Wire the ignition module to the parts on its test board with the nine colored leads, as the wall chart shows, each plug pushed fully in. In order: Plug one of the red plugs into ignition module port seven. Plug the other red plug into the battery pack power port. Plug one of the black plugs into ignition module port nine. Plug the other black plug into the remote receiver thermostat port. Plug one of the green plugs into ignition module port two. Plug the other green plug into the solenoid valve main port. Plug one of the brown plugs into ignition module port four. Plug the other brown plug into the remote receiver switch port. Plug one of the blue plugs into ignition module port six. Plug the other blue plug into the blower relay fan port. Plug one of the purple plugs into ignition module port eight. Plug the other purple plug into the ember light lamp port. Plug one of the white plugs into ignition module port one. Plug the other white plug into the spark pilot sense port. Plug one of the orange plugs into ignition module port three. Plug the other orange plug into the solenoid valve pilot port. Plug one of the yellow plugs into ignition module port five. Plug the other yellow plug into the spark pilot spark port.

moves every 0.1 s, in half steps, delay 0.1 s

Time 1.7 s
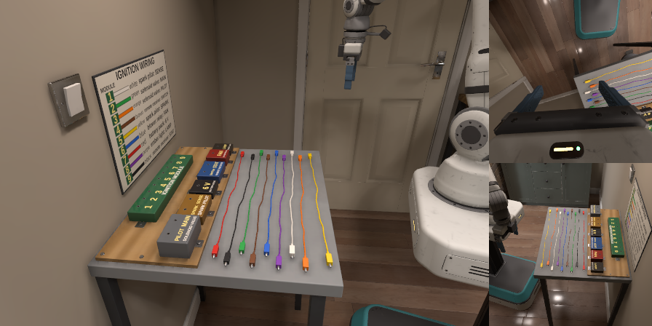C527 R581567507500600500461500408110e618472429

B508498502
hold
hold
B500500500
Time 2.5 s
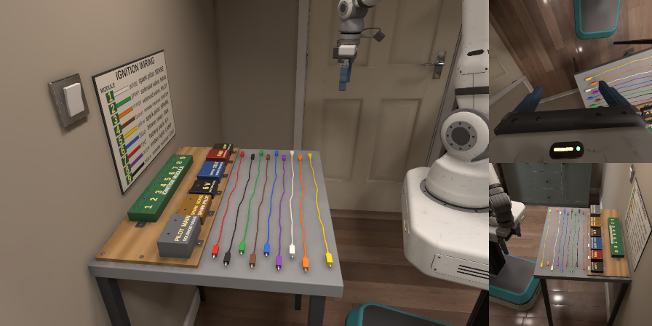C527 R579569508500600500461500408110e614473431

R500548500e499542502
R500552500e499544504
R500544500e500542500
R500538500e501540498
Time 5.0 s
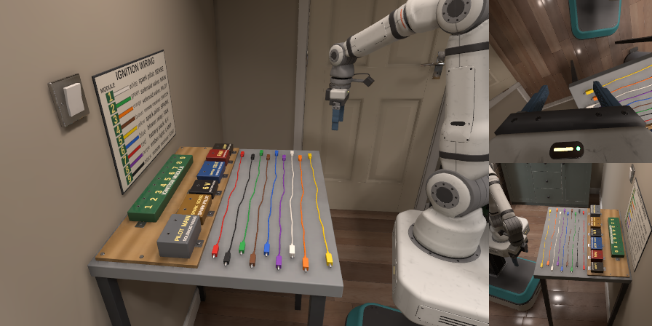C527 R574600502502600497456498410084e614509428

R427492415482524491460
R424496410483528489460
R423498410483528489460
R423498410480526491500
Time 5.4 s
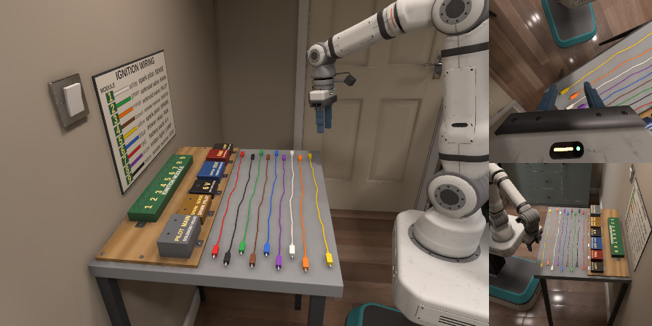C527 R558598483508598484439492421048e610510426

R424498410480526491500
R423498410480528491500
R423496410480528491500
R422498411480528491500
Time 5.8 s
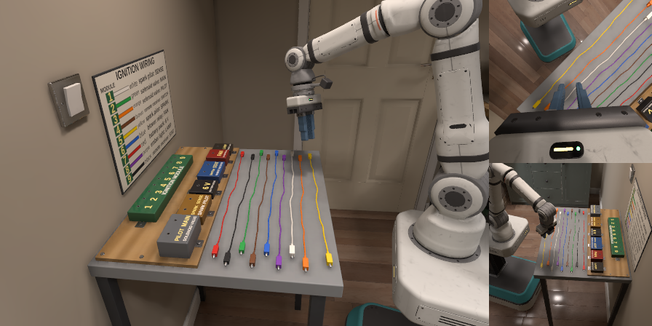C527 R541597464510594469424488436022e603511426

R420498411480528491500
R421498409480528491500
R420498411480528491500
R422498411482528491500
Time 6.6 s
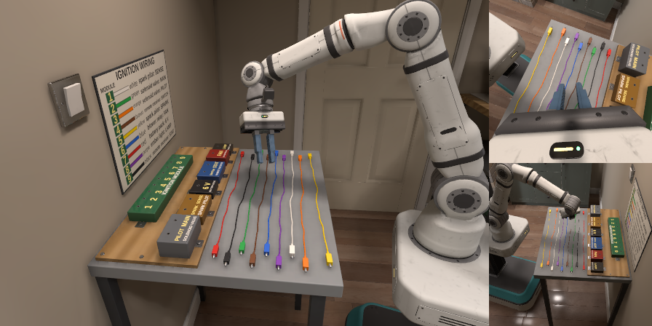C527 R507596425506581441404490476022e585517426

R420500411479530492500
R423512414479528492500
R429524416482528491500
R442542425484526492500
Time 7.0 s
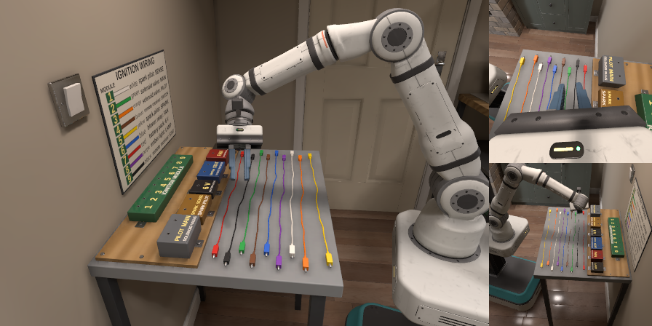C527 R490598405498572430400495498022e575521423

R458556440488520493500
R475560459491514497500
R487556472
R495540483497504501500
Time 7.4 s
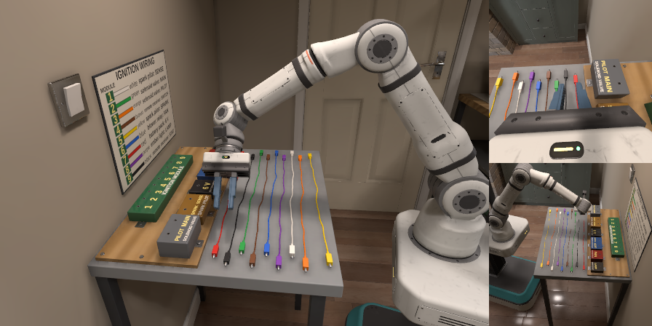C527 R482609393492566425401500511022e567526421

R497524490
R499512497500500500500
hold
hold
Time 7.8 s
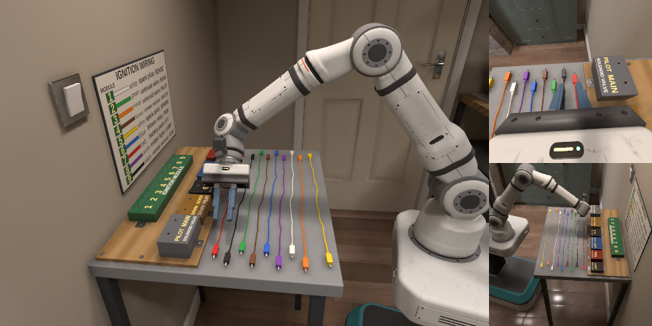C527 R482614392491565425401500511022e565527421

R500500500
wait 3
R498504493
R493512485
R487522472500502500500
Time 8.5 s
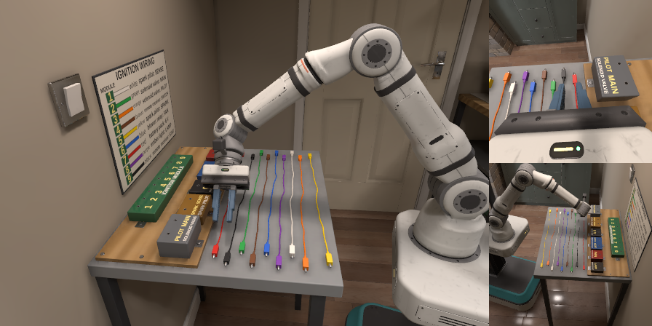C527 R481615391491565425401500511022e564528420

R484530462
R487534461500502500500
R488534468
R495530479500502500500
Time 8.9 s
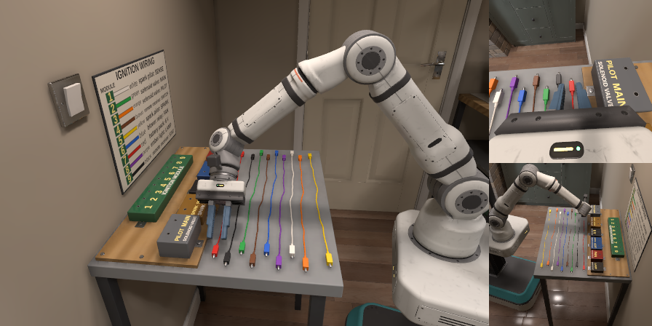C527 R478622383490565425401500513022e560530418

R498528489
R500520496
R501512498
hold
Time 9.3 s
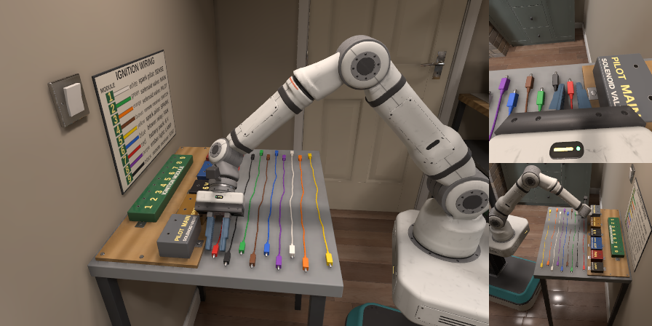C527 R478627381490565425401500513021e557533416

R501506498
R501506498500500500479
hold
hold
R496506499502500501500
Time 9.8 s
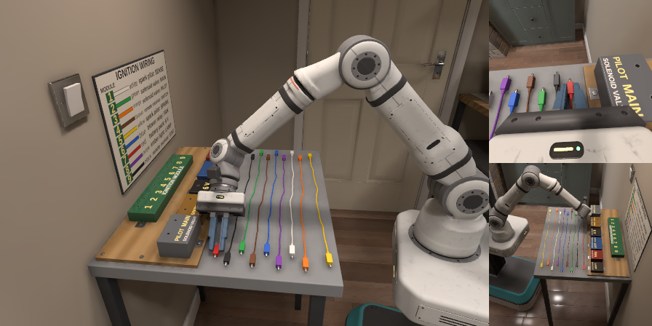C527 R478627381490565425401500513011e557533417

hold
hold
R497490501504498501500
R498470506507496505500
R500440511514490509500
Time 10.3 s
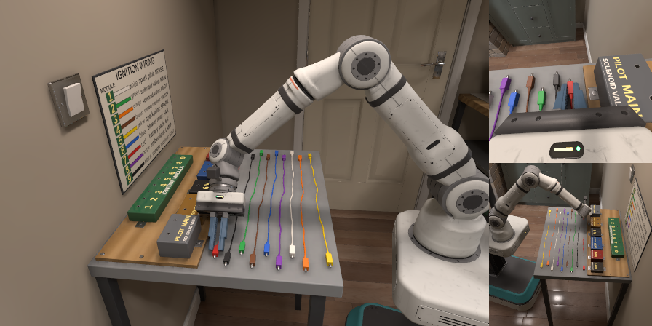C527 R478626381490566425401500512011e558533416

R502416518520482516500
R496406528528474521500
R490406543533470525500
R480416561537468526500
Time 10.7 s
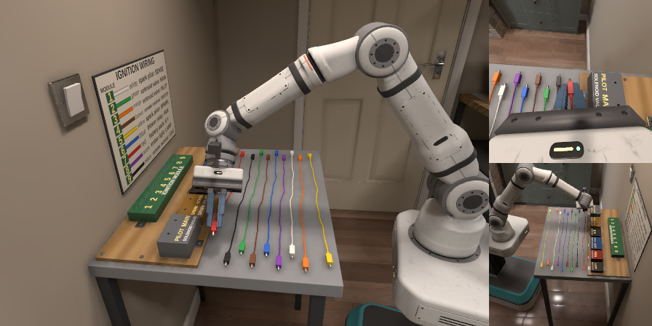C527 R477610385491575435401487499011e566526415

R472432577536468528500
R462450591536466528500
R457464599538466529500
R451476603540466530500
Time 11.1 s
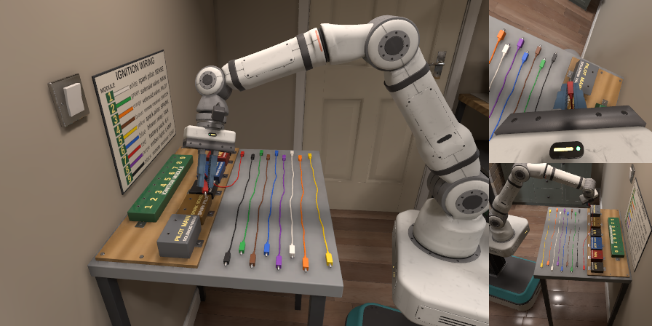C527 R472594401488588455409471469011e569524416

R450480605540466530500
R452484608540466530500
R449484609539466532500
R449482609539466532500
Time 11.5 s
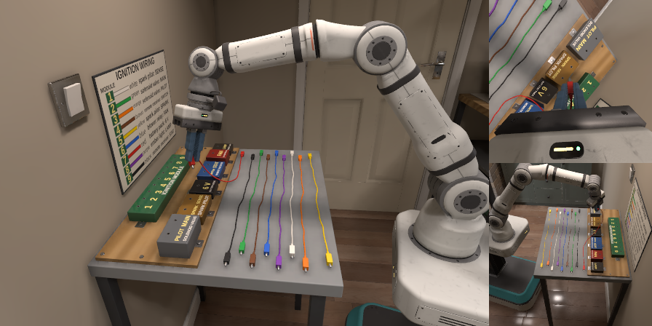C527 R461589424476595478429467438011e566527420

R450484607538466529500
R450486607538466529500
R450490605539466532500
R456508597538466531500
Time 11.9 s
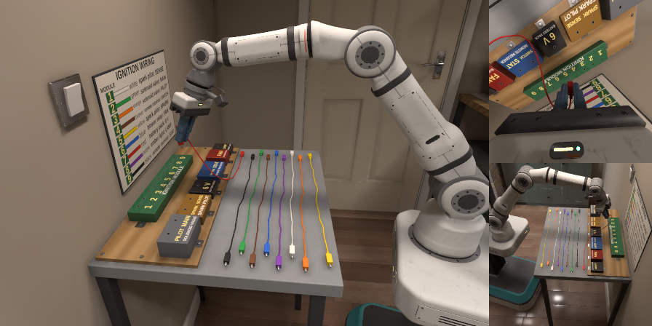C527 R450585448459591496455476414011e563529426

R461532584536468528500
R468560558531474524500
R479578535523480519500
R485580518515488512500
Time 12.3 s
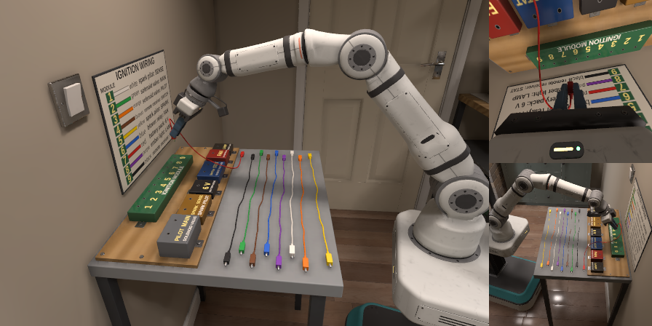C527 R441591466441580507481494402011e563531431

R485570507506494507500
R480552501
R476536502
R478522502
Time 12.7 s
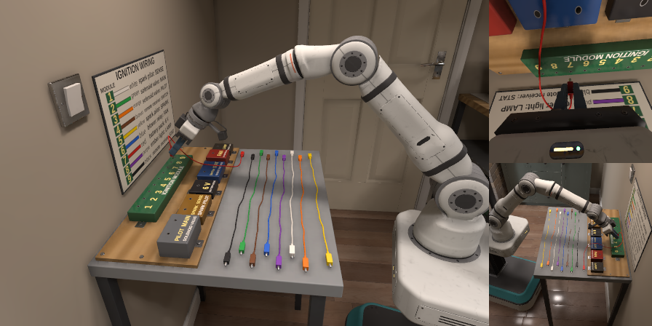C527 R437606468436576508487500401011e559535433

R484512503
R491504501
hold
R500500500
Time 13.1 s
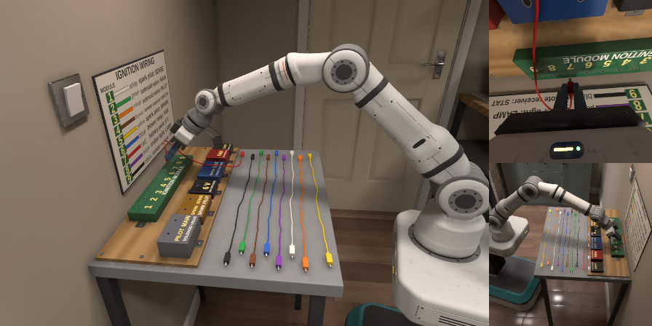C527 R433610469436576508487500401011e555539434

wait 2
R498500499
R498502499
R496502499
R496502499
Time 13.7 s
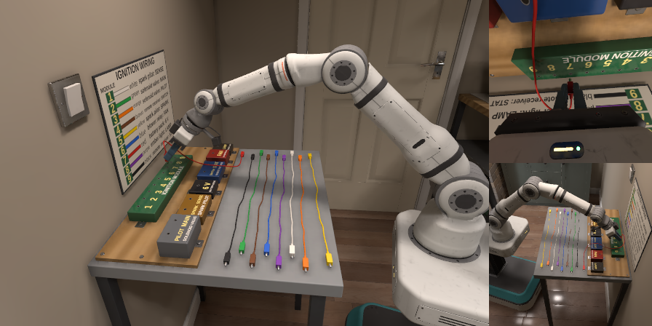C527 R433610468436576508487500401011e555539434

R496502499
R498502499
R498502499
hold
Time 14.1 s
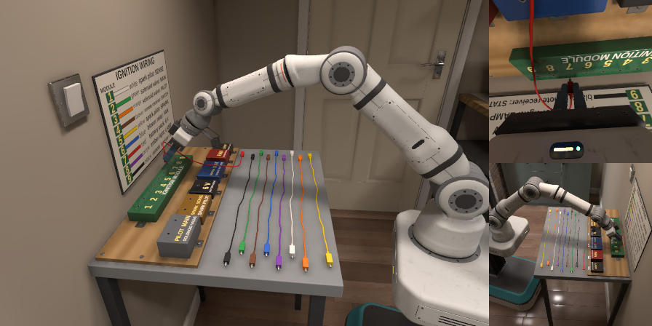C527 R432610468436576508487500401011e554540434

hold
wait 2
R501504498
R501510498
R501510498
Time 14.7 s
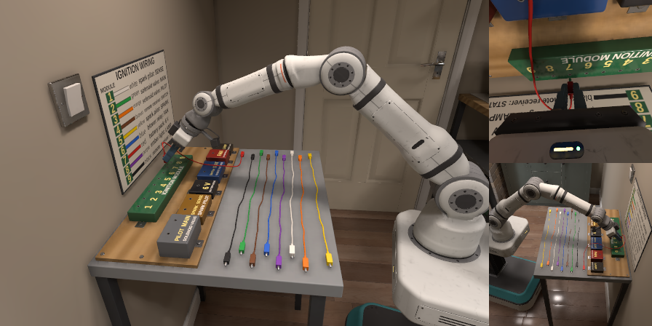C527 R432611468435576508487500401011e554540434

R500510500
R500508500
R500510500501500498500
R498518499499500497500
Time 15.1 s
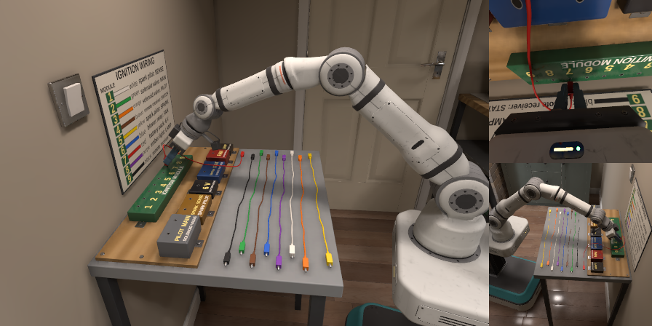C527 R432613468436576508487500401011e553541434

R498528499500500496500
R498536499498500495500
R498544499498500493500
R496554499497500490500
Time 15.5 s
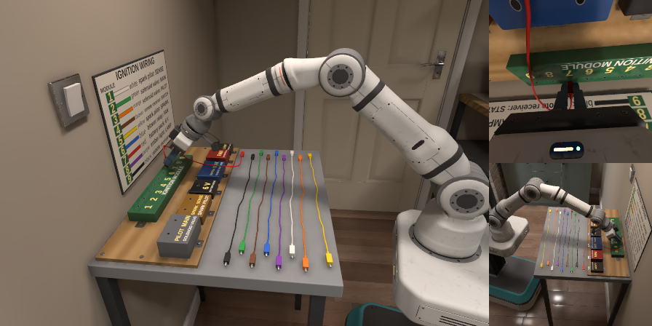C527 R432614468436576509487500401011e553541434

R496562499498500489500
R496560499
R496550499
R498526499498500493500
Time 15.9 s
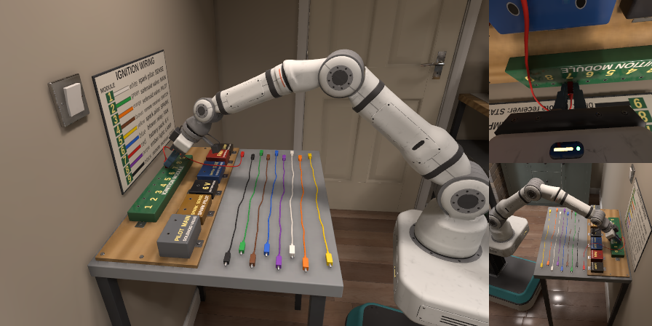C527 R432615468436576509486500401011e552542434

R498502499500500500500
R499496497
hold
hold
